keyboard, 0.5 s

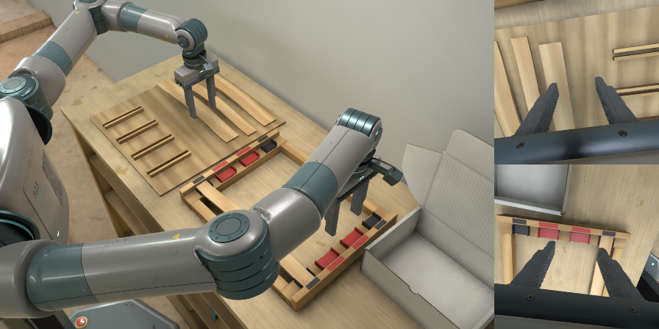R 173 824 625, 0 100 -1, -76 0 -65, 72. L -184 910 1136, 0 100 -1, -77 0 -64, 63. Base. Camera 1033, -3 72 70, 100 5 0

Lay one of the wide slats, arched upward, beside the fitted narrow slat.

L> a37 f6 w104 e1
